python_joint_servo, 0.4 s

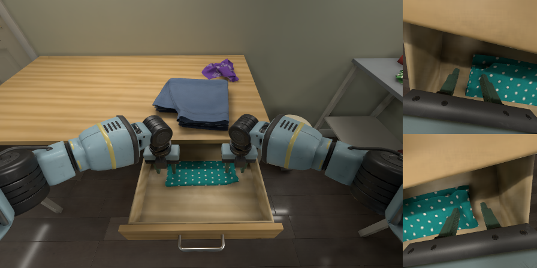R joints 95 21 -87 71 70 -78 52, 570 -123 698, 0 0 -100, 0 -100 0, 47. L joints 95 21 -88 72 71 -78 52, 567 130 695, -1 1 -100, 0 -100 -1, 47. Torso joints 379. Base. Head 0 47. Camera 204 0 1281, 68 0 -73, 0 -100 0
right.servo_j([1.659, 0.359, -1.515, 1.240, 1.228, -1.358, 0.909])
right.gripper.move(0.047)
left.servo_j([1.661, 0.373, -1.528, 1.253, 1.232, -1.357, 0.911])
left.gripper.move(0.047)
torso.move(0.379)
base.move(0.000, 0.000, 0.000)
head.move(0.000, 0.821)

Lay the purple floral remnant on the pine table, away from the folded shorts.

right.servo_j([1.665, 0.365, -1.511, 1.251, 1.232, -1.368, 0.912])
left.servo_j([1.668, 0.380, -1.524, 1.266, 1.235, -1.367, 0.914])
head.move(-0.001, 0.818)
